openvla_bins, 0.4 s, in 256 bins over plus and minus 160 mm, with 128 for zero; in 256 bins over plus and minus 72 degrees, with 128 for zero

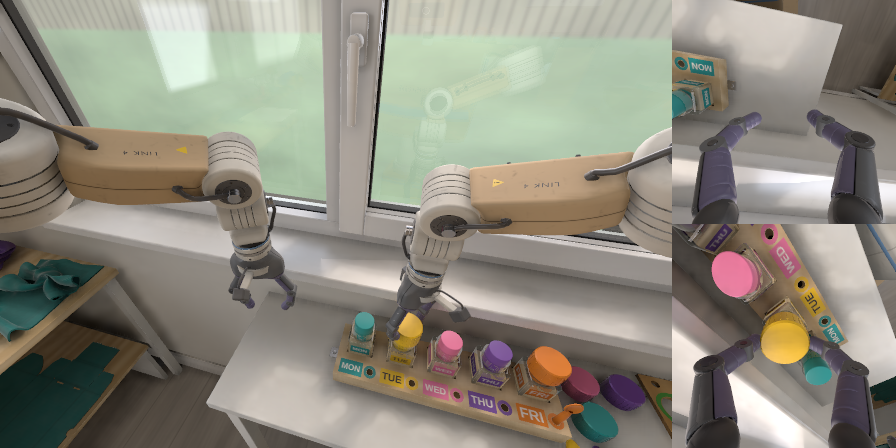R 146 201 546, 0 79 62, -81 36 -46, 52, tips 0 -33 146, 0 35 146. L -138 159 548, 0 79 61, -100 -3 4, 54, tips 0 35 146, 0 -35 147. Base. Camera 645, 0 -79 -61

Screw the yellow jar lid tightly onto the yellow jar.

128 132 132 128 128 128 74 128 129 128 128 127 127 128 128 128 128 128 128 108 128 128 128 128 128 128 128 128 128
